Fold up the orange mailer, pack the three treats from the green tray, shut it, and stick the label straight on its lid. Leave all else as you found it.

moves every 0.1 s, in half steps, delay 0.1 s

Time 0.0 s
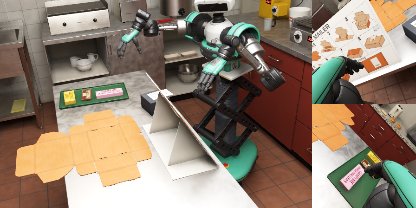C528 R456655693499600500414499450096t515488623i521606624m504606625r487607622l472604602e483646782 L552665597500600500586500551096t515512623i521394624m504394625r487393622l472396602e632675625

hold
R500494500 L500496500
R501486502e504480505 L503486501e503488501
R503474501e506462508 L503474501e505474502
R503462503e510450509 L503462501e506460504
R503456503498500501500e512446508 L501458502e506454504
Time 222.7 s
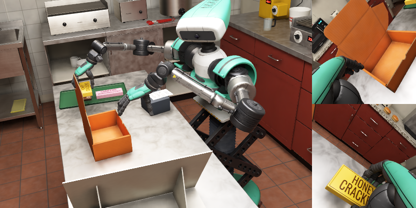C528 R400679642500600500405499470052t516512624i521579626m504579625r488578621l473576609e470655717 L473661538490599502599510489096t515512623i521396625m504394626r487393622l472397603e572652506

R574478426500496500500
R574480426
R572480425
R566484421
R552492414501498497500e475488432
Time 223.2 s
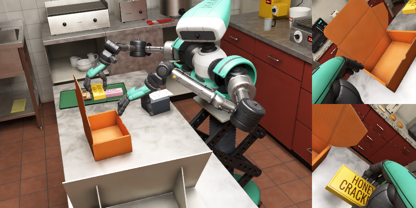C528 R419674622499600500405499468052t516512624i521579626m504579625r488578621l473576609e466654709 L473661538490599502599510489096t515512623i521396625m504394626r487393622l472397603e572652506

R540498406t499513499r499498500e475488424
R528500400500498500500e478492416
R522504396500496500500e484494409
R520506395e491494406
R520506395e498494405
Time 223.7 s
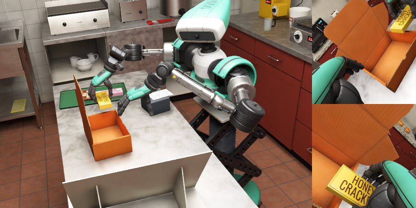C528 R428674596501600501406501466052t515512625i521579626m504579625r487579622l473576609e460652688 L473661538490599502599510489096t515512623i521396625m504394626r487393622l472397603e572653506

R520506397498498501500e503494407
R520506397e509492406
R520506395
R518510402498498501500
R513536440
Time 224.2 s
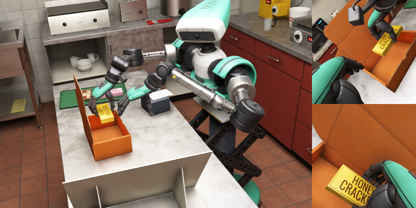C528 R433676568501600500406501465052t515512625i521579626m504579625r487579622l473576609e462650662 L473661538490599502599510489096t515512623i521396625m504394626r487393622l472397603e572653506

R505566481
R498582501
R497582503e499534512
R501574502
R503564501
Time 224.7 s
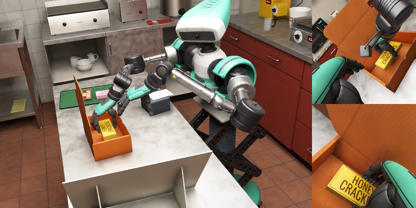C528 R434694563501600500407500464052t515512625i521579626m504579625r487579622l473576609e464657657 L472661538490599502599510489096t515512623i521396625m504394626r487393622l472397603e572653506

R503554501
R500542500
R500524500
hold
R501498502
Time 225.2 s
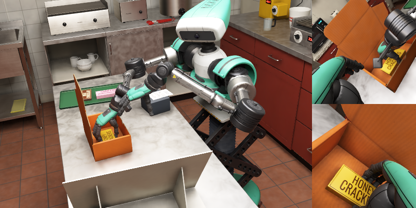C528 R434705563501600500407500464052t515512625i521579626m504579625r487579622l473576609e464663658 L473661538490599503599510489096t515512623i521396625m504394626r487393622l472397603e572652506

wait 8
Rt500509499i500495499m500498499r501498500
Rt500503500i500498500m500499500r500499500
Rt500499500i500501500m500501500r500501500l500501500
Rt500499500i500501500r500502500l500502500
Rt500499500i500502500m500502500r500502500l500503500
Rt500498500i500503500m500503500r500503500l500503500
Rt500495500i500506500m500506500r500507500l500507500
Rt500491500i500510500m500510500r500511500l500512499
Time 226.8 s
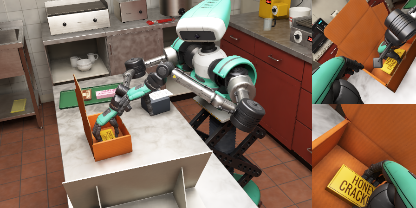C528 R434705563500600500407500464057t515509625i521582626m504582625r487581622l473579609e464663658 L473661538490599503599510489096t515512623i521396625m504394626r487393622l472397603e572652506

Rt500493500
hold
R500494500l500502499
R500462500l500502499
R500428500t500497500i500504500m500504500r501504500l500505498
